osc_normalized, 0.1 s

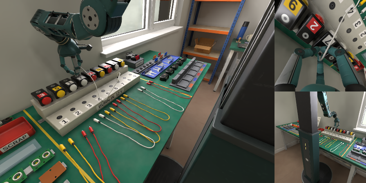R 552 22 147, 0 0 -100, -28 96 0, 5, tips 0 -9 150, 8 5 150, -11 7 150. Base. Camera -43 304 442, 48 -66 -58, -80 -60 2

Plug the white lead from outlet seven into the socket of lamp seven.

[0.002, 0.001, -0.011, 0.000, 0.000, 0.000, 0.53, 0.000, 0.000, 0.000, 0.000, 0.000, 0.000, 0.000, 0.000, 0.000, 0.000, 0.000, 0.000]
